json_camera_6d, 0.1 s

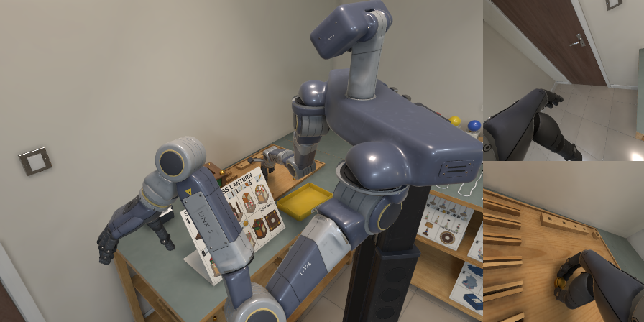R 130 94 1723, 5 87 49, -9 -49 87, 18, tips 15 29 124, 23 62 126, 7 63 125, -10 40 61, -21 40 55. L -204 176 637, 5 87 49, 100 -7 3, 96, tips 15 12 123, 21 -106 124, 4 -106 125, -13 -107 122, -28 -104 102. Base. Camera 963, -4 -87 -49
{"right": {"position": [0.130, 0.094, 1.723], "rotation": [-0.995, 0.086, -0.056, -0.091, -0.490, 0.867], "gripper": 0.018, "thumb": [0.015, 0.029, 0.124], "index": [0.023, 0.062, 0.126], "middle": [0.007, 0.063, 0.125], "ring": [-0.010, 0.040, 0.061], "little": [-0.021, 0.040, 0.055]}, "left": {"position": [-0.204, 0.176, 0.637], "rotation": [-0.059, -0.492, 0.869, 0.997, -0.070, 0.028], "gripper": 0.096, "thumb": [0.015, 0.012, 0.123], "index": [0.021, -0.106, 0.124], "middle": [0.004, -0.106, 0.125], "ring": [-0.013, -0.107, 0.122], "little": [-0.028, -0.104, 0.102]}, "base": [0.000, 0.000, 0.000]}

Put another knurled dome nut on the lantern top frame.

{"right": {"position": [0.130, 0.093, 1.722], "rotation": [-0.995, 0.087, -0.056, -0.091, -0.489, 0.868], "gripper": 0.004, "thumb": [0.016, 0.038, 0.122], "index": [0.022, 0.056, 0.124], "middle": [0.006, 0.058, 0.124], "ring": [-0.010, 0.040, 0.059], "little": [-0.021, 0.039, 0.054]}, "left": {"position": [-0.204, 0.175, 0.637], "rotation": [-0.059, -0.491, 0.869, 0.997, -0.070, 0.028], "gripper": 0.096, "thumb": [0.015, 0.012, 0.123], "index": [0.021, -0.106, 0.124], "middle": [0.004, -0.106, 0.125], "ring": [-0.013, -0.107, 0.122], "little": [-0.028, -0.104, 0.102]}, "base": [0.000, 0.000, 0.000]}
